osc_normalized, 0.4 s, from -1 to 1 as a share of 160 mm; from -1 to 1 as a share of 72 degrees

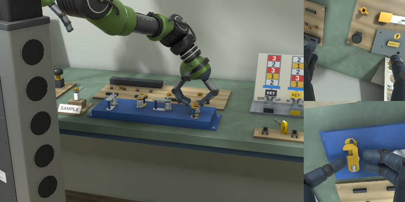R 315 -288 50, 0 0 -100, -40 92 0, 27, tips 0 -22 130, 12 21 130, -12 22 130. L 243 296 216, 8 -12 -99, -57 81 -15, 126, tips 0 75 145, 12 -74 147, -12 -74 147. Base. Camera -737 -1037 552, 70 62 -35, 65 -76 -1

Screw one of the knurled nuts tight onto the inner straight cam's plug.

[0.101, 0.159, 0.155, 0.000, 0.000, 0.017, 0.68, 0.000, 0.021, -0.007, 0.000, -0.016, -0.003, 0.000, -0.016, -0.003, 0.000, 0.000, 0.000, 0.000, 0.000, 0.000, -1.00, 0.000, 0.000, 0.000, 0.000, 0.000, 0.000, 0.000, 0.000, 0.000, 0.000, 0.000, 0.000]
